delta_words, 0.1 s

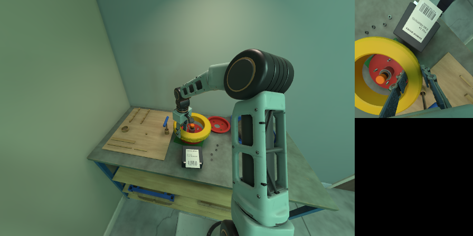R 28 560 507, 1 100 2, -69 2 -72, 43. Base. Camera 1593, 0 66 76, 100 0 0

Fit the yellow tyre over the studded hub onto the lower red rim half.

R right 1 down 6 near 2 tipaway 2 tipright 2 close 9 B500500500
